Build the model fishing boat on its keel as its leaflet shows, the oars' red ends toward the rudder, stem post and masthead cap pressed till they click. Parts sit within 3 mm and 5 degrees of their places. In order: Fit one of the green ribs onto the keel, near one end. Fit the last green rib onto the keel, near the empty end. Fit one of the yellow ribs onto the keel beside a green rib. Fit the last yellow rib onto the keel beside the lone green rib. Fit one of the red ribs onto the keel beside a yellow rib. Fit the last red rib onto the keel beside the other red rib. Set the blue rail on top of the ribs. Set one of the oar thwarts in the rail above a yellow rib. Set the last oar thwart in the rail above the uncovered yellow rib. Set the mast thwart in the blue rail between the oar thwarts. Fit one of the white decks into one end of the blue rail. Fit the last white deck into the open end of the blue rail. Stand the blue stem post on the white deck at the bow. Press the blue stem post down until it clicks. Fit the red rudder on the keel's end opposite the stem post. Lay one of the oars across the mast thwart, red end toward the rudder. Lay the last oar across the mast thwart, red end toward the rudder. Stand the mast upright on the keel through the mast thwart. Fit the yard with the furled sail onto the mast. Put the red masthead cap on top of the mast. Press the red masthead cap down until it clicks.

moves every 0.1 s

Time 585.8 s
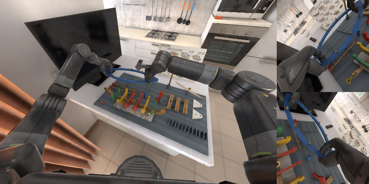C547 R516596373500600501480499598011t515533624i524559626m506559625r490542556l478542551e590552309 L445596393500600501433501426011t515467624i524441625m506440625r490457556l478458551e406578308 E503547

B476486536
B489493518
hold
Ri498491497r500501500 L498502504
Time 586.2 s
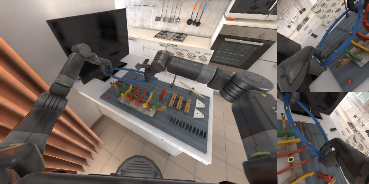C547 R516597374500600500481500598011t515533624i524559626m506559625r490542556l478542551e589552310 L444597394500600501433501426011t515467624i524441625m506440625r490457556l478458551e406577310 E503547

hold
hold
hold
hold
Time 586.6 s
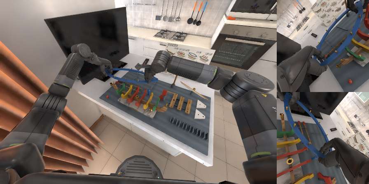C547 R516597373500600500481500598011t515533624i524559626m506559625r490543556l478542551e590552308 L445597393500600501433500426011t515467624i524441625m506440625r490457556l478458551e407577308 E503547

hold
hold
hold
hold
